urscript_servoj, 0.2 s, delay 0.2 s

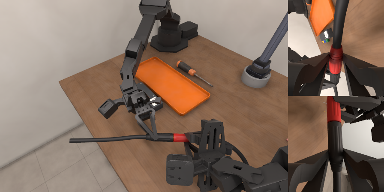R joints 34 46 65 82 39 2, 555 12 921, 23 91 -35, 24 30 93, 20. L joints 26 40 67 60 70 -24, 494 72 924, -18 -82 -54, 40 44 -80, 20. Camera 716 224 1346, -39 -58 -71, -80 59 -5
servoj([0.5861, 0.7953, 1.1267, 1.4306, 0.6888, 0.0313]) # right
rq_move(176) # right
servoj([0.4547, 0.6916, 1.1705, 1.0554, 1.2188, -0.4241]) # left
rq_move(177) # left

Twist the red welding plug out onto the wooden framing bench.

servoj([0.5880, 0.7962, 1.1265, 1.4250, 0.6900, 0.0343]) # right
rq_move(215) # right
servoj([0.4135, 0.7223, 1.2368, 1.2496, 1.2929, -0.5123]) # left
rq_move(195) # left
